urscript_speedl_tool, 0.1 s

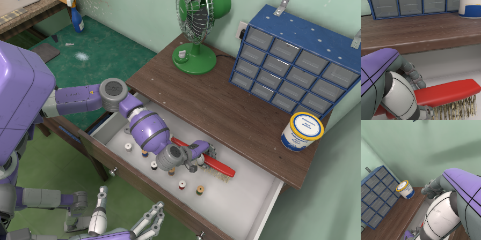R -64 498 139, 23 40 89, 96 3 -26, 96, tips 15 -12 123, 21 106 124, 4 106 125, -13 107 122. L 176 871 401, 52 84 -13, -48 16 -86, 30, tips 16 -24 124, 21 -69 125, 4 -69 125, -12 -68 122. Camera 982, 6 83 56, 100 -7 0

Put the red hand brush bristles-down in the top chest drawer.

speedl(in_tool([0.000, 0.000, 0.000, 0.00, 0.00, 0.00]), a=5) # right
rq_move(0) # right
set_thumb([0.000, 0.000, 0.000]) # right
set_index([0.000, 0.000, 0.000]) # right
set_middle([0.000, 0.000, 0.000]) # right
set_ring([0.000, 0.000, 0.000]) # right
speedl(in_tool([-0.058, 0.018, 0.099, 0.00, 0.00, 0.00]), a=5) # left
rq_move(214) # left
set_thumb([0.000, 0.000, 0.000]) # left
set_index([0.000, 0.000, 0.000]) # left
set_middle([0.000, 0.000, 0.000]) # left
set_ring([0.000, 0.000, 0.000]) # left
